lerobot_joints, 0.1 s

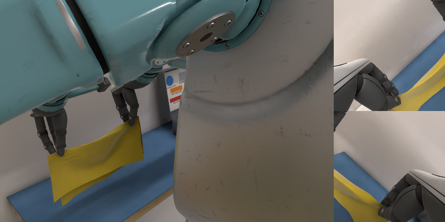R joints 57 9 -76 111 19 -107 82, 408 22 198, 0 0 -100, 100 -3 0, 0, tips 16 29 124, 20 44 123, 5 44 124. L joints 52 58 -67 133 31 -80 70, 413 214 198, 0 0 -100, -100 3 0, 0, tips 16 -29 124, 21 -43 123, 5 -42 123. Torso joints 396. Base. Camera -121 426 488, 64 -67 -38, -73 -68 -3
{"right_j1.pos": 57.4, "right_j2.pos": 9.1, "right_j3.pos": -76.5, "right_j4.pos": 111.4, "right_j5.pos": 18.7, "right_j6.pos": -106.7, "right_j7.pos": 82.4, "right_grip.pos": 0, "right_thumb_x.pos": 15.9, "right_thumb_y.pos": 29.2, "right_thumb_z.pos": 123.6, "right_index_x.pos": 19.6, "right_index_y.pos": 43.6, "right_index_z.pos": 123.0, "right_middle_x.pos": 5.1, "right_middle_y.pos": 43.7, "right_middle_z.pos": 124.2, "left_j1.pos": 52.3, "left_j2.pos": 58.5, "left_j3.pos": -67.1, "left_j4.pos": 133.1, "left_j5.pos": 31.0, "left_j6.pos": -80.1, "left_j7.pos": 69.7, "left_grip.pos": 0, "left_thumb_x.pos": 16.0, "left_thumb_y.pos": -28.9, "left_thumb_z.pos": 123.8, "left_index_x.pos": 20.9, "left_index_y.pos": -43.4, "left_index_z.pos": 123.1, "left_middle_x.pos": 4.7, "left_middle_y.pos": -42.0, "left_middle_z.pos": 123.0, "t1.pos": 396.2, "forward.pos": 0.0, "left.pos": 0.0, "turn_left.pos": 0.0}

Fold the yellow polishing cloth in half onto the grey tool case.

{"right_j1.pos": 57.5, "right_j2.pos": 9.0, "right_j3.pos": -76.5, "right_j4.pos": 111.2, "right_j5.pos": 18.8, "right_j6.pos": -106.7, "right_j7.pos": 82.4, "right_grip.pos": 0, "right_thumb_x.pos": 16.9, "right_thumb_y.pos": 45.9, "right_thumb_z.pos": 118.4, "right_index_x.pos": 19.4, "right_index_y.pos": 34.2, "right_index_z.pos": 118.3, "right_middle_x.pos": 5.1, "right_middle_y.pos": 40.7, "right_middle_z.pos": 122.0, "left_j1.pos": 52.3, "left_j2.pos": 58.4, "left_j3.pos": -67.1, "left_j4.pos": 133.0, "left_j5.pos": 31.2, "left_j6.pos": -80.1, "left_j7.pos": 69.6, "left_grip.pos": 0, "left_thumb_x.pos": 17.0, "left_thumb_y.pos": -46.4, "left_thumb_z.pos": 118.5, "left_index_x.pos": 19.6, "left_index_y.pos": -34.5, "left_index_z.pos": 118.7, "left_middle_x.pos": 4.7, "left_middle_y.pos": -40.4, "left_middle_z.pos": 121.8, "t1.pos": 396.2, "forward.pos": 0.0, "left.pos": -0.3, "turn_left.pos": 0.0}
